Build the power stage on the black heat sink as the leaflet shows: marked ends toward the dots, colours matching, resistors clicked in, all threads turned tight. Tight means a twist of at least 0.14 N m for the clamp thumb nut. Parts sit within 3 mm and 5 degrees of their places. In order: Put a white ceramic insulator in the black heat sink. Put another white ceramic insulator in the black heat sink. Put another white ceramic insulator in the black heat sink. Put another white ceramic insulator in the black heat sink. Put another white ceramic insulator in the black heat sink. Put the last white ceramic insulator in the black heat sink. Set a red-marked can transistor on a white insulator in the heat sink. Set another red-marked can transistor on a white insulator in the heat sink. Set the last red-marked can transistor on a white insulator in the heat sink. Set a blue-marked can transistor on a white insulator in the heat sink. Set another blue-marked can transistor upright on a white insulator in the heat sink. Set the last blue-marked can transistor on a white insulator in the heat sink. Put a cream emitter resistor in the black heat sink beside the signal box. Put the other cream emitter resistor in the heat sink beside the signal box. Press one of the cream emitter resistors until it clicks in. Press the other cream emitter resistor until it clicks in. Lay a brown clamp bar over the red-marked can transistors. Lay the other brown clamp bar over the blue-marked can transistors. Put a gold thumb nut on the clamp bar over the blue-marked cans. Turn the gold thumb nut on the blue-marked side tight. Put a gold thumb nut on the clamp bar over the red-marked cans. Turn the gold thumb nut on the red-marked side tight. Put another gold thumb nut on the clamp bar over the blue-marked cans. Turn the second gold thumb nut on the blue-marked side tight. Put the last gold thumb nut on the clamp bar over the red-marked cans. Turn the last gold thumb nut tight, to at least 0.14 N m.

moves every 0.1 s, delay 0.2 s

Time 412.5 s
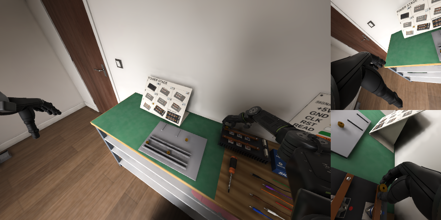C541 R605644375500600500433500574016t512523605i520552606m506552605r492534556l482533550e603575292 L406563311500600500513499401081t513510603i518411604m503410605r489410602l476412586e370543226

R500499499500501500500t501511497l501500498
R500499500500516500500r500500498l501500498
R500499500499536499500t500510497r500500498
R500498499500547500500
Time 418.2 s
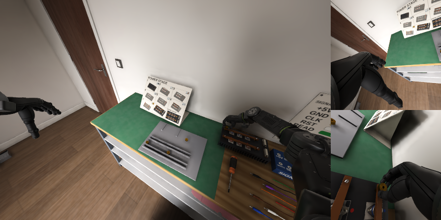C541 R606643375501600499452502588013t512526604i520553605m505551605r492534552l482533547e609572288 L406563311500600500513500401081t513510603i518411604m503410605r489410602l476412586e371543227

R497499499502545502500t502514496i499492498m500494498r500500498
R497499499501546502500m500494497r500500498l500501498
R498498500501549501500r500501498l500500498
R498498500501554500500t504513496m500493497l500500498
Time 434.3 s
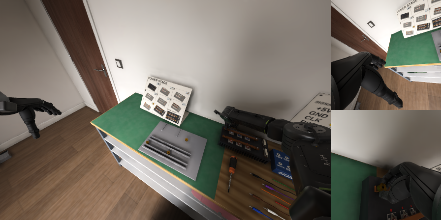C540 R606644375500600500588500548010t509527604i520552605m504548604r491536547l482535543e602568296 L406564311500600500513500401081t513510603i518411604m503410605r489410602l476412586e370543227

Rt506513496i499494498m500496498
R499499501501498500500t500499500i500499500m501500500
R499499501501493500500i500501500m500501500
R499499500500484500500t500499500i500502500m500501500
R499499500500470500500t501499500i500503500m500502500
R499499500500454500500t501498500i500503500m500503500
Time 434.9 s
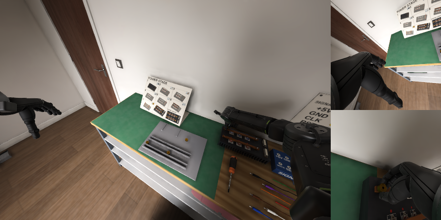C541 R606644375500600500584500554014t508525604i520553605m504549605r491536547l482535543e604568295 L406563311500600500513500401081t513510603i518411604m503410605r489410602l476412586e370543227

R499499500500453500500t502495500i500504500m500508500r500500502l500498502e519492481
R500499499501468500500t504495500m501508500r500499503l500499502
R500499498t503498500m501506500r500499506l501498505
Rm501502500r500499505l500500503
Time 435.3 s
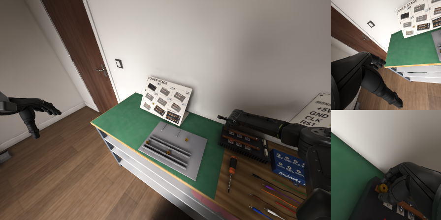C541 R605644375501600500550500587024t510520604i520557605m505557605r492535549l482534544e610566289 L406563311500600500513500401081t513510603i518411604m503410605r489410602l476412586e370543227

Rl500500502
Rm500499500l500500501
Rt501503500i500499500m500498500r500499502l501499503
Rt501504500i500497500m500496500
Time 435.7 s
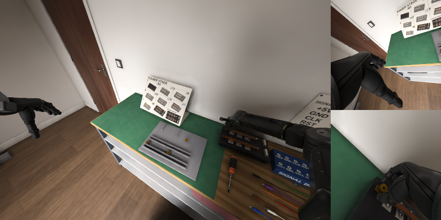C541 R605644375500600500546500589025t512520604i520558605m505558605r492534553l482533548e610565288 L406563311500600500513500401081t513510603i518411604m503410605r489410602l476412586e371543226

R500499499t500504500m500496500
Rt500504500i500496500m500496500r500500501
Ri500496500m500496500
Rt500498500m500496500
Rt500498500i500496500m500500501
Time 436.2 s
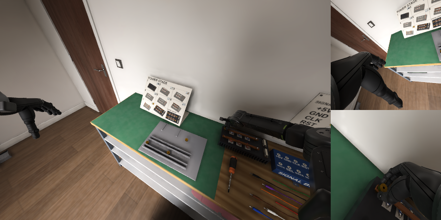C541 R605644375500600500547500589017t513524604i520554605m505554605r492533555l482533550e610565288 L406563311500600500513500401081t513510603i518411604m503410605r489410602l476412586e370543227

Rt500505499i499499500m500498499
Rt501516496i499495498m499494497r500500498l500500498
Rt502519494i499493497m499492496
R500499499500501500500r500500497l501500498
R500499499500508500500i499492498m500492497l501500498
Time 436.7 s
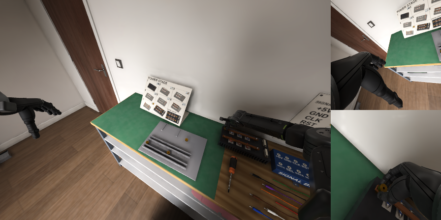C541 R605644375500600500547500589014t512525604i520552605m505552605r492534555l482533549e610565288 L406563311500600500513500401081t513510603i518411604m503410605r489410602l476412586e370543227

R500499499500517500500r500500498
R500499499500523500500t502519494i498491497m500492497r500500498l500500498
R500499499500525500500t503520493m500491496r500500498l500500498
R500499499500518500500t504516495i498492497m500493497r500500498
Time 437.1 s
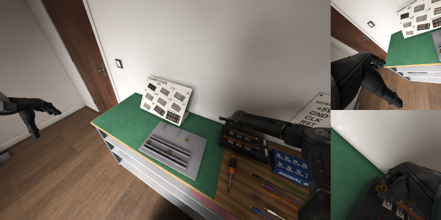C541 R605644375500600500556500583012t512526604i521551605m505551605r492533552l483533547e609566290 L406563311500600500513500401081t513510603i518411604m503410605r489410602l476412586e370543227

Rm500492497r500500498l500501498
Rt506519493i498491497m500491496r500500498
R501499499500501500500t507521492i498490496m499490495r500501498l500501498
Rt508523491i497489496m499488495
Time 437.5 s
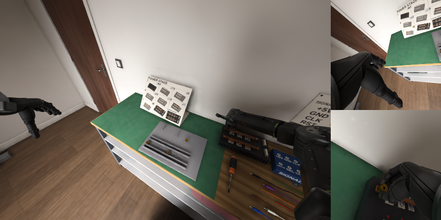C541 R605644375500600500571500570013t509526604i521551605m505552605r492533550l482533545e607567291 L406564311500600500513500401081t513510603i518411604m503410605r489410602l476412586e371543226

R500499499l500501499
R500499499500504500500m500489495r500501499
R500499499500512500500t508524490
R500499499500518500500
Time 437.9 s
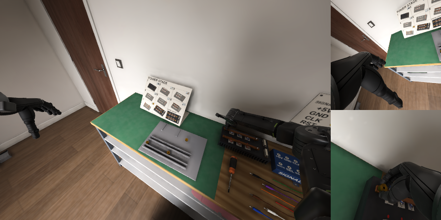C541 R605644375500600500572500570012t510527604i519551605m505551605r492534548l482534543e607567292 L406563311500600500513500401081t513510603i518411604m503410605r489410602l476412586e371543226

R500499499500522500500
R500499499500519500500t510524490r499501499
Re491500509
hold
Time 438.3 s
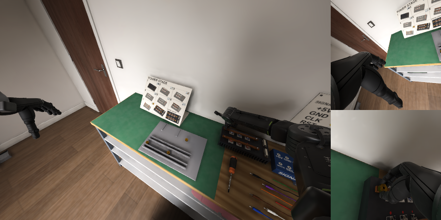C541 R605644375500600500585500552012t508527604i519551605m506551605r492535547l482535543e603568295 L406563311500600500513500401081t513510603i518411604m503410605r489410602l476412586e371543226

hold
R500499499500501500500t512524490r500501500
hold
Rt510518493i499492497m499491496
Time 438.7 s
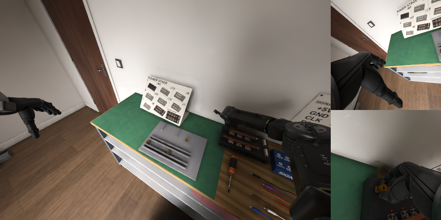C541 R605644375500600500587500549012t508527604i519551605m506551605r491536547l482535543e602568296 L406563311500600500513500401081t513510603i518411604m503410605r489410602l476412586e370543226

Rt503506499i500497499m499497499r500499500
Rt500499500i500501500m500501500
Rt500499500i499502500m500501500
Rt501499500i499502500m500502500
Rt501498500i500502500m500502500
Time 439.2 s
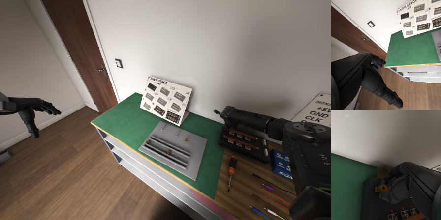C541 R605644375500600500587500549015t507525604i520552605m506553605r491535547l482535543e602568296 L406563311500600500513500401081t513510603i518411604m503410605r489410602l476412586e370543226

Rt502494500i500506500m500506500r500500501l500500501
Rt504491500i500508500m500507500r500498502l500499503
Rt504494500r500499505
Rm499503500l501499505
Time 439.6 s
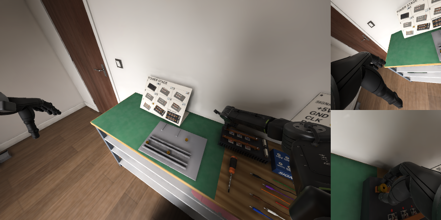C541 R605644375500600500588500548026t509520604i519558605m506558605r492535548l482534544e602568296 L406563311500600500513500401081t513510603i518411604m503410605r489410602l476412586e371543226

Rr500500503
Ri501500500r500500502l501499503
R500498499r500500502
R500494499l500500501
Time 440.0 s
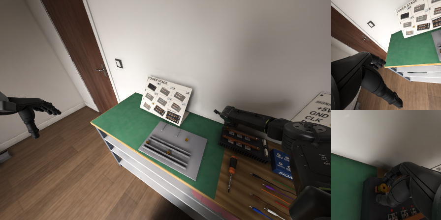C541 R605644375500600500588500548032t512517604i519561605m505561605r492534553l482533549e602568296 L406563311500600500513500401081t513510603i518411604m503410605r489410602l476412586e370543226

R499490499r500500502l500500501
R493487497500497500500
R486487496500493500500
R476490493500487500500
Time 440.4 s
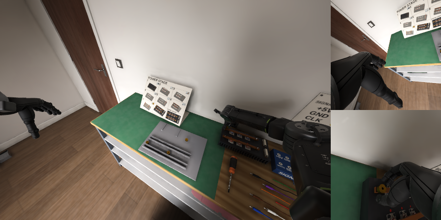C541 R605641375500600500587500549032t512516604i520561605m505561605r492534555l482533550e603566295 L406563311500600500513500401081t513510603i518411604m503410605r489410602l476412586e370543226

R467494492500482500500
R460497490500478500500
R457499490500477500500
R455499489500476500500e502496499
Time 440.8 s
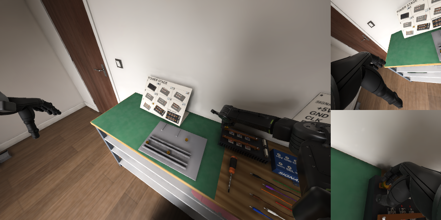C541 R595639373500600500577500564032t512516604i520561605m505561605r492534555l482533550e606565293 L406563311500600500513500401081t513510603i518411604m503410605r489410602l476412586e370543227

R454499489500476501500
R455499489500476501500
R455499489500476501500
R455500489500476500500
